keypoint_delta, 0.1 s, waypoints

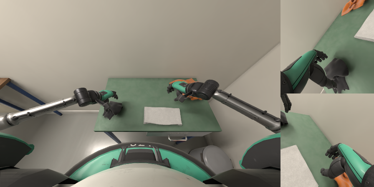R 198 471 329, -3 100 8, -42 -9 90, 46, tips 15 16 125, 21 77 125, 4 78 125, -13 78 122, -28 80 109. L -184 523 301, -1 100 -3, -42 -3 -91, 90, tips 15 6 124, 21 -99 126, 4 -100 125, -12 -98 122, -27 -94 107. Base. Head 0 53. Camera 1420, 0 81 59, 100 0 0

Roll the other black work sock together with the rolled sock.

R499501501499498503502500494t500499500i500499500m500501500r500500500l500499500 L509500517491487471490511483t501506498i500493498m500494499r500494500l499490495 B500500500 E502496
